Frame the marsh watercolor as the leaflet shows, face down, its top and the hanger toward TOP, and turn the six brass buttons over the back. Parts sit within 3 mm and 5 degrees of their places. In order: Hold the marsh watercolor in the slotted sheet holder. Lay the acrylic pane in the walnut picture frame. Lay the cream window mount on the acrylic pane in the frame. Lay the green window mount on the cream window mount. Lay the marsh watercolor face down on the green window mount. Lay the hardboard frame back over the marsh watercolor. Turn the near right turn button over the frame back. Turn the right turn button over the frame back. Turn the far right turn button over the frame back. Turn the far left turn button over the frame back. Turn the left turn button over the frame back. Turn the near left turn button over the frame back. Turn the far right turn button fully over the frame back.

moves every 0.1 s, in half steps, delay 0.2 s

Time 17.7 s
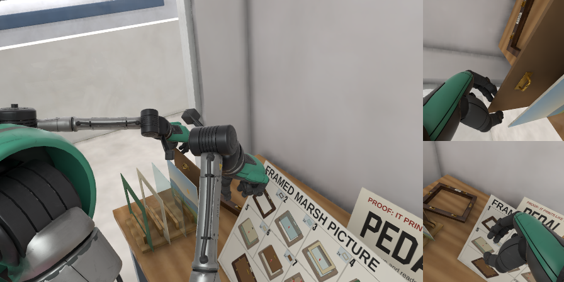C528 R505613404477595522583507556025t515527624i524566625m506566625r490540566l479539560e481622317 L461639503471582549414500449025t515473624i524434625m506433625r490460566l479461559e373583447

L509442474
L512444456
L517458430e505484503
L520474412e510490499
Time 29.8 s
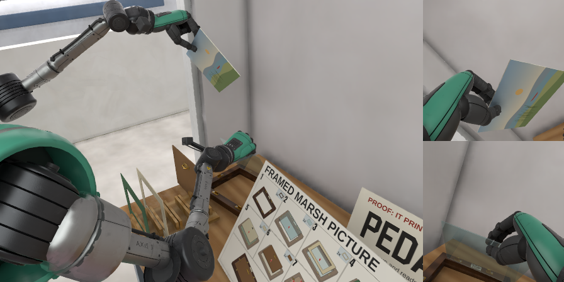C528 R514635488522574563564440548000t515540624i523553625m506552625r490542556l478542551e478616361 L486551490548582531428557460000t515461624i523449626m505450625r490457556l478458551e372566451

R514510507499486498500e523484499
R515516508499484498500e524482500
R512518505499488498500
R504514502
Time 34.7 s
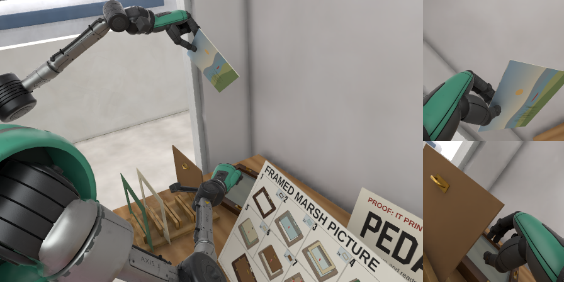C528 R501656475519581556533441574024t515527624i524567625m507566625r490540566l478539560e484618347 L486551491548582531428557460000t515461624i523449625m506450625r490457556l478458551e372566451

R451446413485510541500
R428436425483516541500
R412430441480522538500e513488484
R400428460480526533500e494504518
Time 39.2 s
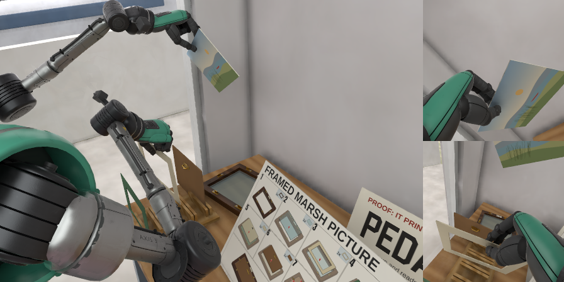C528 R456608455488591540581486557000t515539624i524551625m506552625r490540558l479540553e482613361 L486551490548582531428557460000t515461624i523449625m506450625r490457556l478458551e372566451

R531490515509496492500
R564484535517494483500 Lt501486495i499505498
R598486550523494475500r499501499
R613510558519496473500
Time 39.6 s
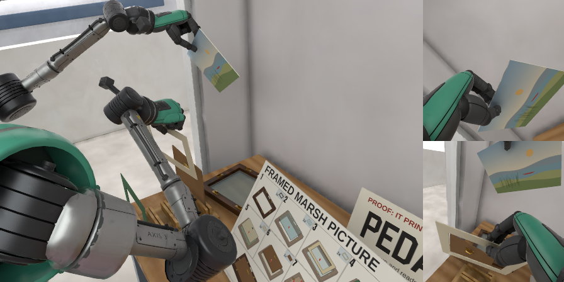C528 R464597459491587549575473561000t515539624i524551625m506552625r490542556l478542551e488609359 L486551490548582531428557460000t515461624i523449625m506450625r490457556l478458551e372566451

R612542560513502475500e519492479
R605566561509506477500e508498491
R595582558505510478500e495506504
R587592555502512480500e483510517
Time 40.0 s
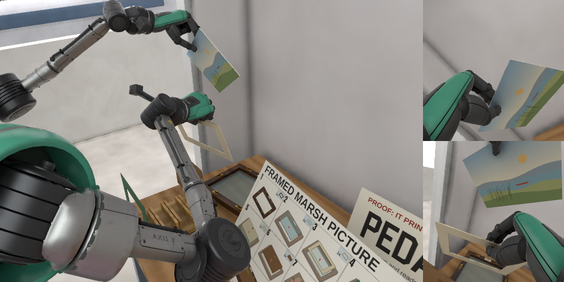C528 R486598470505581559567453558000t515539624i524551625m506552625r490542556l478542550e494606354 L486551490548582531428557460000t515461624i524449625m506450625r490457556l478458551e372566451

R577594550501512483500e475512524
R566594541500512484500e471512528
R550590531500510487500e471512528
R535584523501508492500e473512523
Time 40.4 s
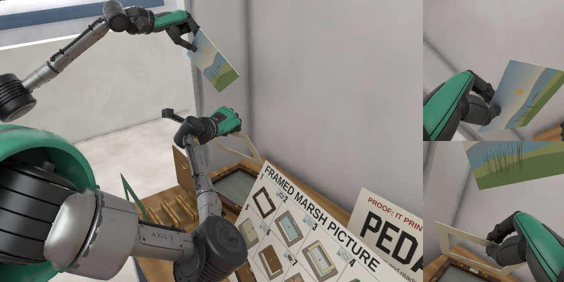C528 R503613481518578560564444553000t515539624i524551625m506552625r490542556l478542550e492608356 L486551490548582531428557460000t515461624i524449625m506450625r490457556l478458551e372566451

R520570514
R508550506
R500526500i497491496r500501500
hold
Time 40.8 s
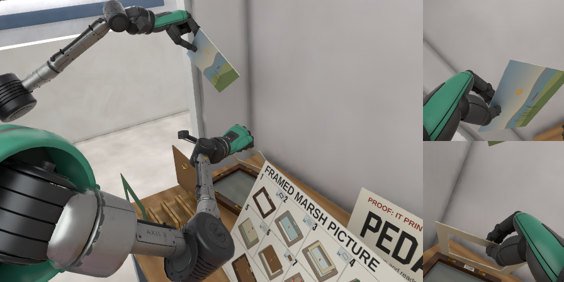C528 R513630487528577558563440550000t515539624i524551625m506552625r490542556l478542550e487610361 L486551490548582531428557460000t515461624i524449625m506450625r490457556l478458551e372566451

R499502498
hold
hold
R498504501500502500500
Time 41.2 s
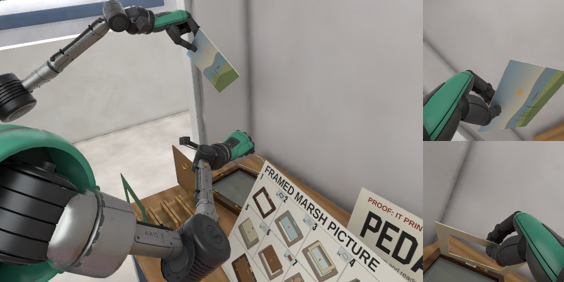C528 R514635487528576558563439549000t515539624i524551625m506552625r490543556l478542550e486611361 L486551490548582531428557460000t515461624i524449625m506450625r490457556l478458551e372566451

R500510503502506499500
R501520504502508499500
R501524504
R500522503501504502500
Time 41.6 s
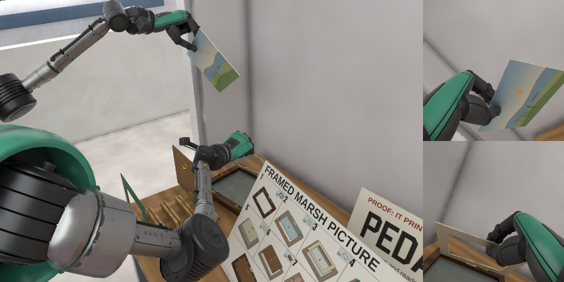C528 R514636487528576558563439549000t515539624i524551625m506552625r490543556l478542550e484611362 L486551490548582531428557460000t515461624i524449625m506450625r490457556l478458551e372566451

R501514502
R500508503
R498506504 Lm499510494
R494504508
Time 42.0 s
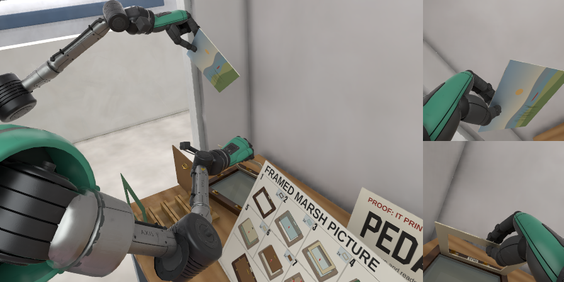C528 R514641488531576558565439545000t515539624i524551625m506552625r490543556l478542550e482612364 L486551490548582531428557460000t515461624i524449625m506450625r490457556l478458551e372566451

R493502511
R498502507501498502500 Lm500508495
R504504499504496502500
R512508492507494505500
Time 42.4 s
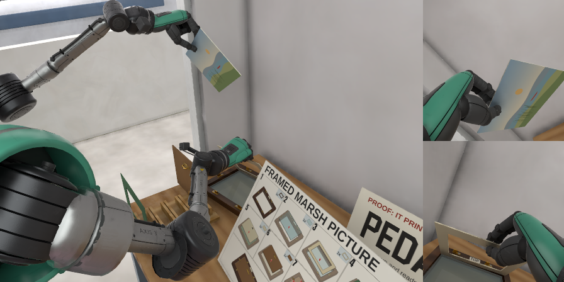C528 R514642490531576558565439545000t515539624i524551625m506552625r490543556l478542550e480611366 L486551490548582531428557460000t515461624i524448626m505450625r490457556l478458551e372566451

R512514490507494505500
R504520486503492503500
R491524484499492498500
R484526485497492497500
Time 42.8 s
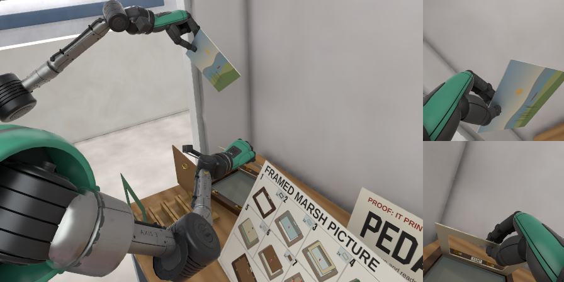C528 R515643489527574561565439545000t515539624i524551625m506552625r490543556l478542550e481612364 L486551490548582531428557460000t515461624i524448626m505450625r490457556l478458551e372566451

R484524485497492497500
R491516489
R497508497
hold
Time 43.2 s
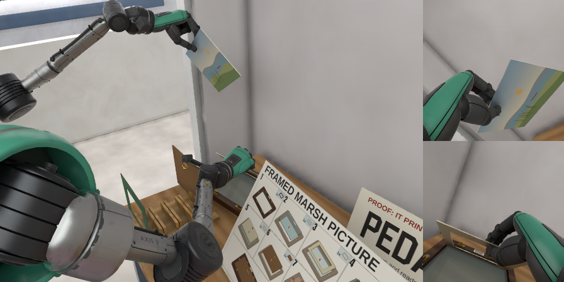C528 R513648486524575562562439550000t515539624i524551625m506552625r490543556l478542550e482614360 L486551490548582531428557460000t515461624i524448626m505450625r490457556l478458551e372566451

R498500501499500498500
hold
hold
R497504497
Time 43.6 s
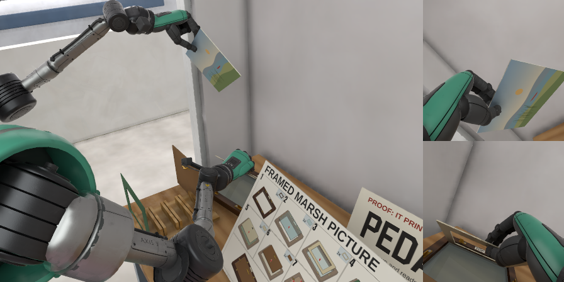C528 R513649485524575562561439550000t515539624i524550625m506551625r490543556l478542550e482614359 L486551490548582531428557460000t515461624i524448626m505450625r490457556l478458551e372566451

R493510495502498496500
R488520489503496492500
R484530485504494489500e494510487
R481536484502496487500e492510488
